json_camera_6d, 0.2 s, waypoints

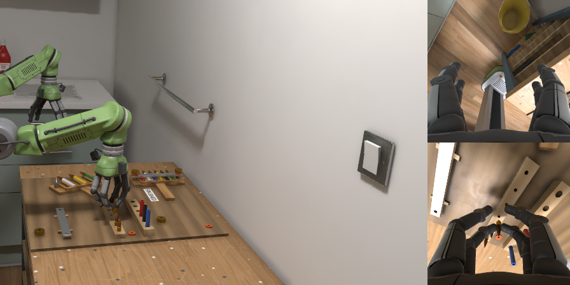R -298 174 1595, -9 96 28, 63 -16 76, 20, tips 18 -18 146, 18 18 147, -18 9 144, -18 -10 144. L -647 -82 2167, -9 96 27, 89 20 -40, 126, tips 18 74 147, 18 -74 147, -18 -74 147, -18 74 147. Base. Camera 701, 9 -96 -27
{"right": {"position": [-0.298, 0.174, 1.595], "rotation": [-0.775, -0.243, 0.584, 0.625, -0.159, 0.764], "gripper": 0.020, "thumb": [0.018, -0.018, 0.146], "index": [0.018, 0.018, 0.147], "middle": [-0.018, 0.009, 0.144], "ring": [-0.018, -0.010, 0.144]}, "left": {"position": [-0.647, -0.082, 2.167], "rotation": [0.437, -0.207, 0.876, 0.895, 0.202, -0.398], "gripper": 0.126, "thumb": [0.018, 0.074, 0.147], "index": [0.018, -0.074, 0.147], "middle": [-0.018, -0.074, 0.147], "ring": [-0.018, 0.074, 0.147]}, "base": [0.000, 0.000, 0.000]}

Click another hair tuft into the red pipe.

{"right": {"position": [-0.286, 0.138, 1.588], "rotation": [-0.775, -0.244, 0.584, 0.625, -0.158, 0.764], "gripper": 0.020, "thumb": [0.019, -0.018, 0.147], "index": [0.018, 0.018, 0.147], "middle": [-0.018, -0.011, 0.133], "ring": [-0.018, 0.010, 0.133]}, "left": {"position": [-0.647, -0.082, 2.167], "rotation": [0.436, -0.207, 0.876, 0.895, 0.202, -0.398], "gripper": 0.126, "thumb": [0.018, 0.074, 0.147], "index": [0.018, -0.074, 0.147], "middle": [-0.018, -0.074, 0.147], "ring": [-0.018, 0.074, 0.147]}, "base": [0.000, 0.000, 0.000]}
